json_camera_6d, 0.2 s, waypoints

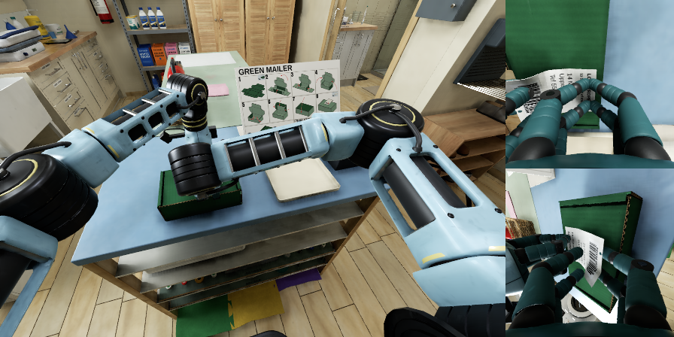R -123 31 501, -17 13 98, 21 97 -9, 21, tips 19 -16 130, 19 20 130, -19 16 131, -19 -17 131. L -145 -13 574, 0 72 70, -27 -67 69, 0, tips 19 4 130, 19 -6 130, -19 -5 130, -19 6 130. Base. Camera 1355, 0 -72 -69
{"right": {"position": [-0.123, 0.031, 0.501], "rotation": [0.962, -0.194, 0.191, 0.215, 0.972, -0.094], "gripper": 0.021, "thumb": [0.019, -0.016, 0.130], "index": [0.019, 0.020, 0.130], "middle": [-0.019, 0.016, 0.131], "ring": [-0.019, -0.017, 0.131]}, "left": {"position": [-0.145, -0.013, 0.574], "rotation": [-0.962, 0.186, -0.197, -0.271, -0.671, 0.690], "gripper": 0.000, "thumb": [0.019, 0.004, 0.130], "index": [0.019, -0.006, 0.130], "middle": [-0.019, -0.005, 0.130], "ring": [-0.019, 0.006, 0.130]}, "base": [0.000, 0.000, 0.000]}

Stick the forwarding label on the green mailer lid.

{"right": {"position": [-0.123, 0.035, 0.506], "rotation": [0.962, -0.194, 0.194, 0.238, 0.941, -0.240], "gripper": 0.022, "thumb": [0.019, -0.016, 0.130], "index": [0.019, 0.021, 0.130], "middle": [-0.019, 0.016, 0.131], "ring": [-0.019, -0.017, 0.131]}, "left": {"position": [-0.145, -0.009, 0.578], "rotation": [-0.963, 0.188, -0.196, -0.271, -0.668, 0.693], "gripper": 0.000, "thumb": [0.019, -0.009, 0.124], "index": [0.019, 0.013, 0.121], "middle": [-0.019, 0.013, 0.121], "ring": [-0.019, -0.012, 0.121]}, "base": [0.000, 0.000, 0.000]}
